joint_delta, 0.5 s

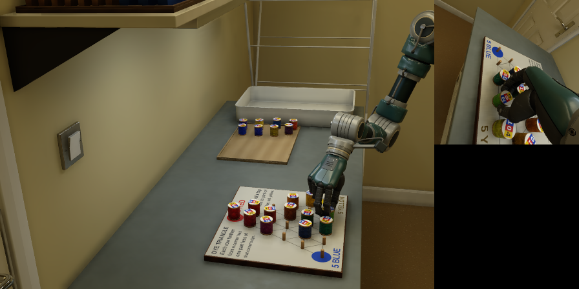R joints 16 14 -10 101 13 -74 6, 577 -154 51, 5 0 -100, 99 12 5, 27, tips 15 26 124, 24 68 126, 6 69 125, -10 42 56, -22 42 51. Torso joints 791. Base. Camera 1589 512 708, -64 -68 -37, -72 69 -4

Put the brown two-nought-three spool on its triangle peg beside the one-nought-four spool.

R500516536565491426537506t500496500i500504499m500503500r500500503l500499503 B500500500
